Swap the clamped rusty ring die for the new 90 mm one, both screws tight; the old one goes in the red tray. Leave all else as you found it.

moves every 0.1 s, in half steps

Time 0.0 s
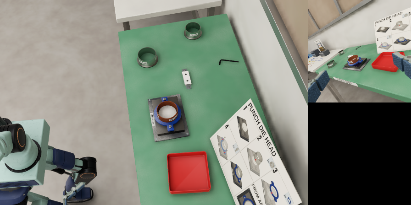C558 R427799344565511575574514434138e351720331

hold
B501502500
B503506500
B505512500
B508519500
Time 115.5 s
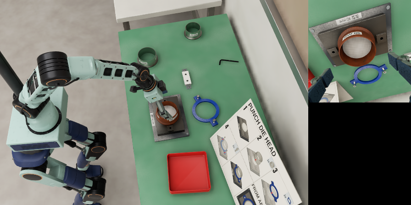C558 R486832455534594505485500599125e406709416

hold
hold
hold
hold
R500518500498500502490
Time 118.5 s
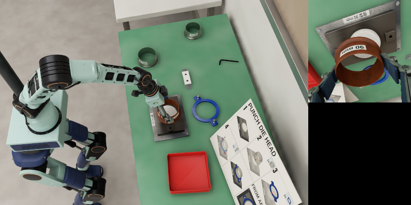C558 R488834448533594503490501599095e407711414

R530496403500518500500
R533498394500520500500
R533498394500520500500
R533498392500522500500
R532498390500522500500
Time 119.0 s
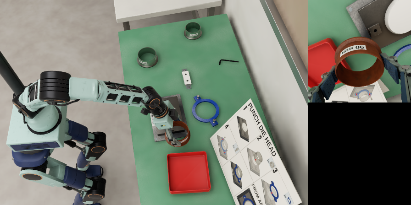C558 R498834419532595497509500600095e407715403

R532498390498522498500e505524462
R533498394498520498500
R530498403500520498500
R528498409500518498500
R521504427498514498500
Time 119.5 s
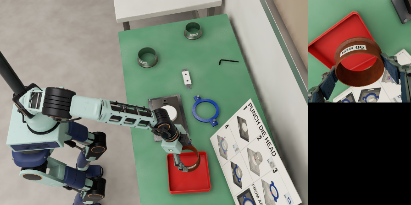C558 R506834394532594491526500597095e409722393

R517510450498510498500
R508518476
R502522491500502498500
R500516498
hold
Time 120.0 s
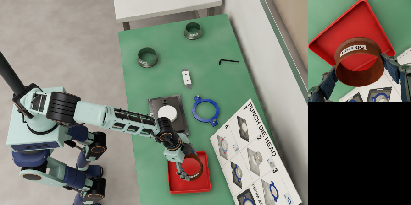C558 R508839387532594489531500595095e411726391

hold
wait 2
R493502497
R489508494
R491522496500502500500
R496536499e513518493
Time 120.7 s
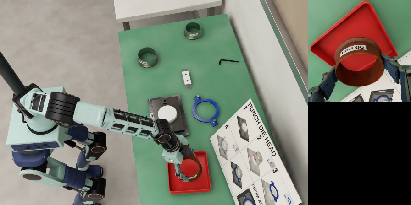C558 R507841386532594489531500595095e411726391

R500544500
R500538500
R500526502
R498518500
R498512500
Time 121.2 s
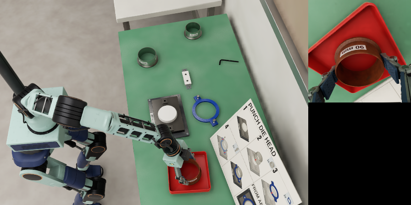C558 R507851386532594489531500595095e415731390

R498512500
R500506500
hold
hold
R500500500500500500513
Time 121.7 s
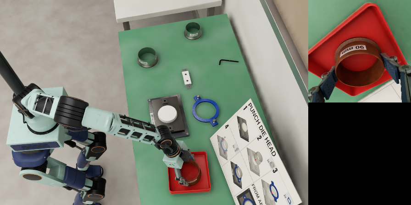C558 R507853386532594489531500595095e416732390

hold
hold
hold
hold
hold
R500482500
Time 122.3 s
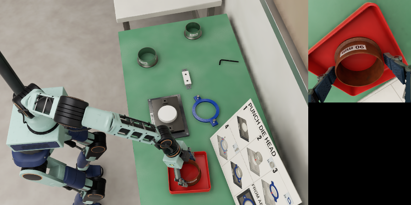C558 R507853386532594489531501595108e416732390

R500460500
R498438502
R497426507500498500517
R492434524500494502500
R486456545500490502500e477474508
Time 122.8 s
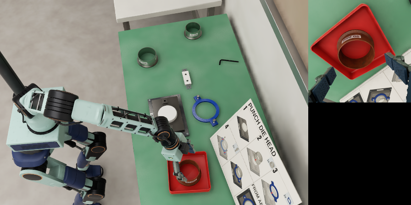C558 R506837389532594489530501596119e410724392

R481480573500486502500
R473494595501482504500
R470500610501478504500
R469500608501478504500
R469500608503478504500e499484527
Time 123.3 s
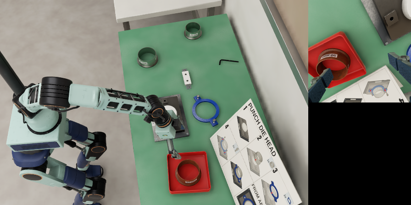C558 R499834411531595494514501599125e407716400

R470500610502476502500e499488525
R468502610500476502500e501488528
R468500612500478502500
R470500610502478502500
R468500610502478502500
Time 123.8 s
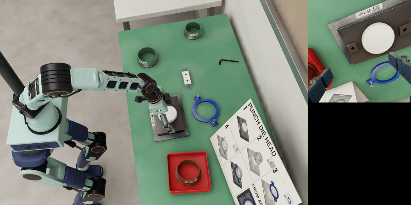C558 R489834444530595502491501600125e408713410

R468500610502478502500
R468500612502476502500e512500530
R469500608502476500500e514502530
R467500608502478500500e515502536
R468500612502478500500e516504540
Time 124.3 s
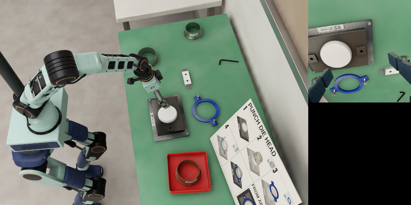C558 R480834474529595510469500595125e411712420

R469502608502478500500e518506539
R467500608502476500500e518508541
R468500610502476498500e518510543
R468500610502478498500
R468500610504478497500
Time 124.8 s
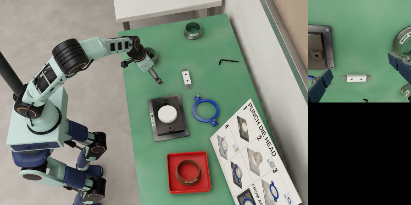C558 R471835504527595516449500586125e416715433

R469500608504478497500
R467500608504478497500
R469500606501478496500e518522550
R471500603503478495500
R476506586504482497500
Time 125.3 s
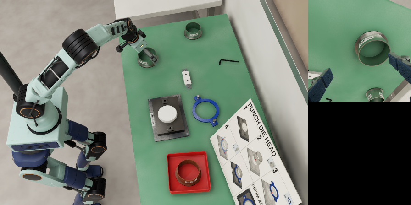C558 R462835534526594524433500574125e421720448

R483512558502488498500
R490518532502494498500
R494522513
R500514502502498500500
R500504498
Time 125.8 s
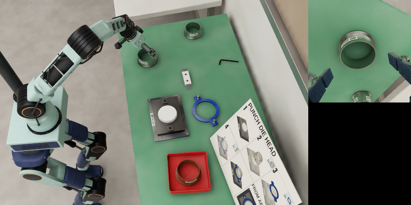C558 R460839542525593526428500570125e422724454

R500500498
hold
R502500500500500500490
R505504505
R508512509
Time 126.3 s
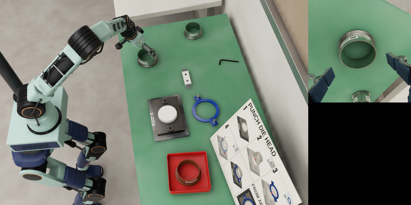C558 R460840543525593526428500569115e423724454

R507528507
R505540503
R500544500e511520516
R498542500e511520514
R500532498e507514513
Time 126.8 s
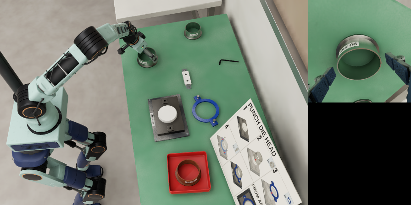C558 R461850543525593526428500569115e426729458

R500520500e504508509
R500516500e503506507
R500514500e503506506
R500508500e501504504
Re500502502
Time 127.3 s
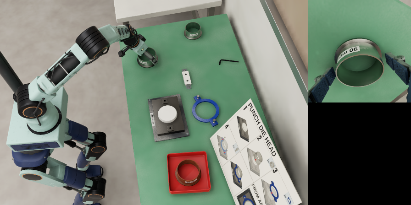C558 R461854543525593526428500569115e427731460

hold
R500500500500500500465
hold
hold
hold
hold
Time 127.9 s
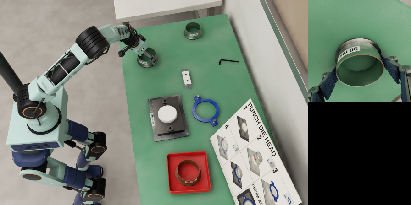C558 R461854543525593526428500569095e427731460

hold
hold
hold
R500484500
R500462500
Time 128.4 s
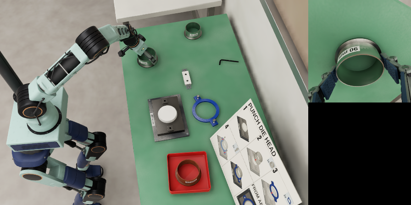C558 R461853543525593526428500569095e426731460

R500436500
R501420496500502500500
R503426485500504500500
R510442468500506500500e484472460
R517468442500512500500e488476456
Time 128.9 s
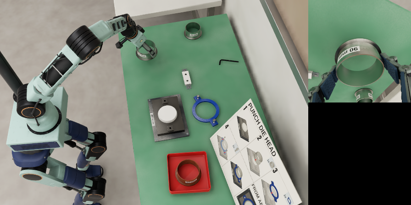C558 R462835540526593525430500571095e422722452

R523486416498518502500
R526494401498520502500
R529498395498522502500
R531498392498524500500
R531498392498524500500e479480453
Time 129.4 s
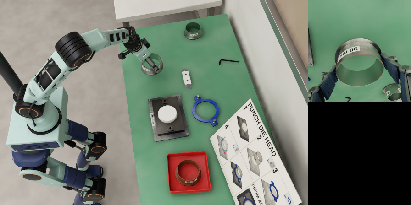C558 R469834514529594519445500584095e416714439

R528498391498522500500
R528500391500522500500
R529498395500522500500
R529498395498522500500
R530498390498524498500e483492463
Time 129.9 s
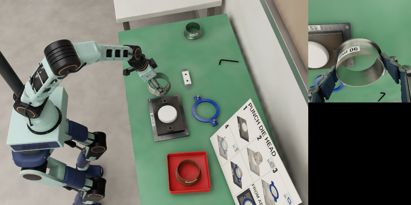C558 R478834484532594512464500593095e410710427

R529498393500524498500
R527498403500520498500
R524498412500518498500
R518504432500516498500
R512510455500510498500
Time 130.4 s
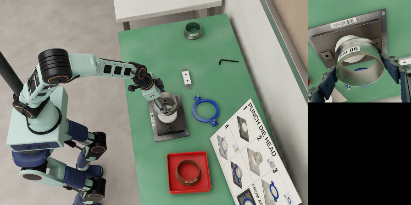C558 R484834460535593507481500598095e406709418

R505520475
R500524492498502500500
R500516498
hold
hold
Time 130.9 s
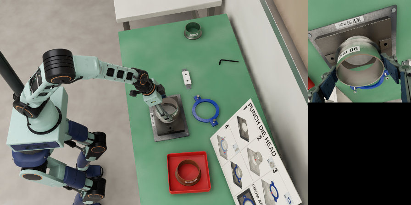C558 R486839455536593505485501599095e409711419

hold
R500510502
R498520502
R498522502502500500500
R498516500
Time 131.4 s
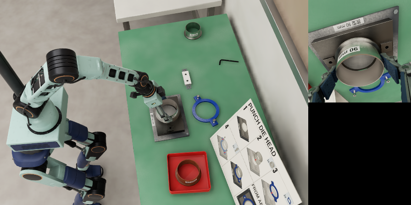C558 R485842456536593505485500599095e411712420

R500512500
R500512500e510508500
R500514498e510508500
R500512500
R500506500
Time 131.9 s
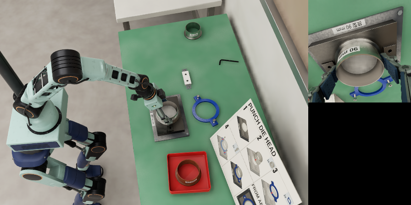C558 R486847456536593506485500599095e413714421

hold
hold
R500502500500500500530
hold
hold
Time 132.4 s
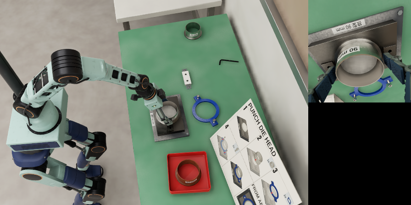C558 R486847456536593506485500599114e414714421

hold
hold
hold
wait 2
R500482500
R500464500
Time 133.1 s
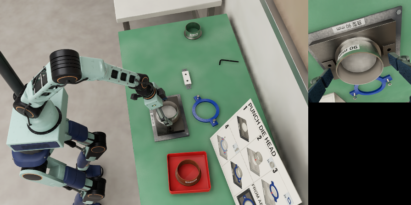C558 R486844456536593506485500599125e413713421

R498448500
R502440502500500500513
R515450503500502502500
R531468504500506502500
R554488508501512504500
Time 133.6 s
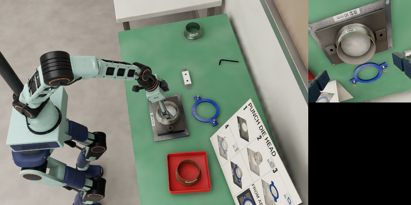C558 R489832456535593505487500599138e408710417

R574498513501516504500e552542504
R590502514501520504500e563552510
R599500516500522502500e567558522
R601500518498524502500e567562530
R601502516498524502500
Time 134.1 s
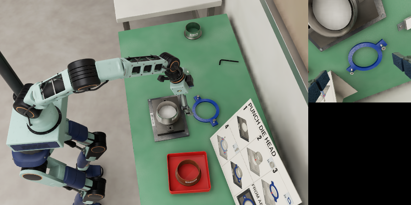C558 R516832461531595498509500600138e425725421

R592510513500520500500
R578518512500516498500
R550532507500512498500
R525544503
R510542500
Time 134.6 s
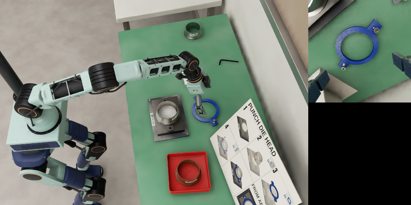C558 R531840463529595494520500598138e437741430

R504534501
R500520500500500498500
hold
hold
hold
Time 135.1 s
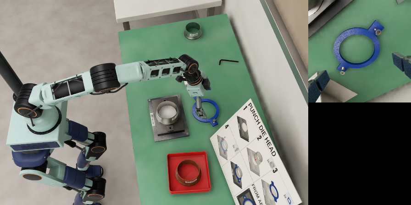C558 R531844463530595494520500598138e438743430

R504516499
R504536497
R502548500
R502548500e512530500
R500540500
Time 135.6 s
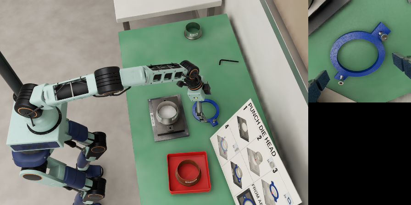C558 R532854463530595494519500598138e440748431

R500530500
R500518500
R500516500
R500510500
hold
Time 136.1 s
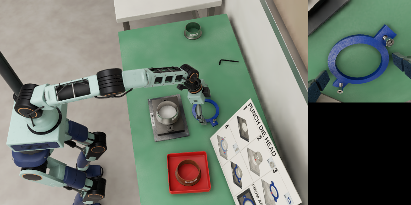C558 R532859463530595494520500598138e441751431

hold
R500500500500500500472
hold
hold
hold
R500500500
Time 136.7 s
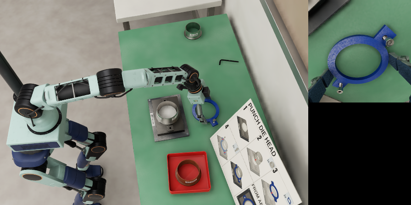C558 R532859463530595494519500598124e441751431

hold
hold
hold
R500484500
R500466500
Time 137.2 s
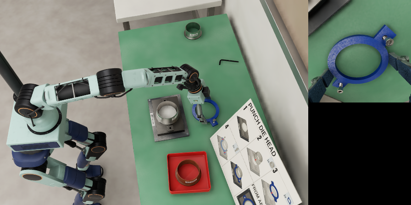C558 R532858463530595494520500598124e441751431

R500444500
R498430500
R498416500
R494412499e482462491
R479428496500504502500
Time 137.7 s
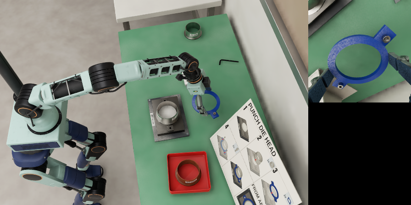C558 R531838463531595494519500598124e436741429

R455454490501508504500
R429478489501514506500
R410492485501518508500
R397498483504520509500
R395498481504522509500e452444483
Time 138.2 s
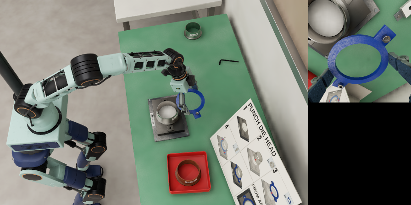C558 R511832459525596492533499594124e425724426

R399500482501520508500e453452489
R410502485501518508500e458460496
R429508489501514508500e469472500
R454514492501510506500e486486501
R475524497e502502502
